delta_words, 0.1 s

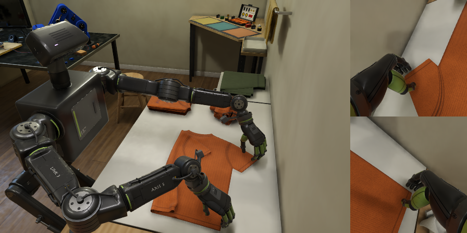R 120 741 518, -5 100 0, 96 4 -28, 38, tips 15 21 125, 21 73 125, 4 73 125, -12 73 122, -28 76 109. L 297 738 804, -2 100 3, -60 -3 80, 38, tips 15 -20 124, 21 -73 125, 4 -74 125, -12 -74 121, -28 -76 109. Base. Camera 776, -1 56 83, 100 2 0

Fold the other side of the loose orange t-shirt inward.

R right 1 down 1 near 1 tipaway 0 close 1t500500500i500499500m500499500r500500500l500500500 L right 1 up 1 near 1 ccw 1 close 1t500499500i500500500m500501501r500500500l500500500 B500500500
